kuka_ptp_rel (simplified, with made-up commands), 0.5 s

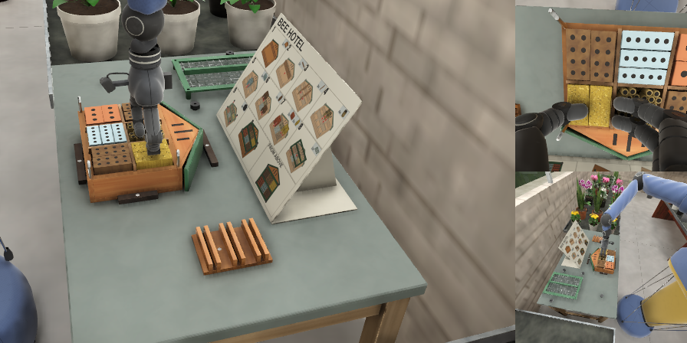R joints 90 66 -120 116 -64 -14 57, 566 -453 84, -1 -2 -100, 16 99 -2, 36, tips 0 -31 159, 15 27 161, -15 28 161. Torso joints 906. Base. Camera 281 -1409 754, 40 69 -60, 89 -45 7

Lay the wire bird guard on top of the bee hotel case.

PTP_REL {A1 0.44, A2 -7.44, A3 1.42, A4 -3.35, A5 -1.10, A6 2.53, A7 4.67}
GRIP(40.0)
SET_thumb({thumb_x 0.0, thumb_y 1.5, thumb_z -1.0})
SET_index({index_x 0.0, index_y -0.4, index_z -0.9})
SET_middle({middle_x 0.0, middle_y -0.4, middle_z -1.0})
SET_torso({t1 1.3})
SET_base({forward 0.1, left 0.0, turn_left 0.05})
